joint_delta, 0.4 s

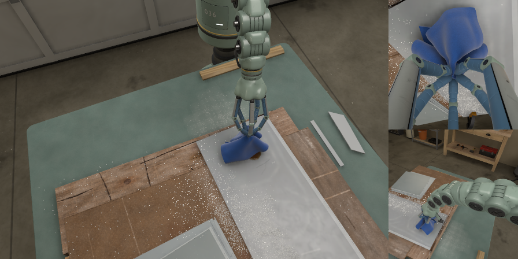R joints -3 21 -23 13 16 12 -25, 610 356 160, 36 18 -92, 38 87 32, 7, tips 0 -10 191, 9 -3 191, 5 7 191, -7 9 192, -6 -2 191. Torso joints 152. Camera 1123 500 1011, -44 -31 -84, -47 88 -7

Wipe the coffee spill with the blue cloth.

R490539512493401475513553t500536480i453515468m470459467r531457466l551516465
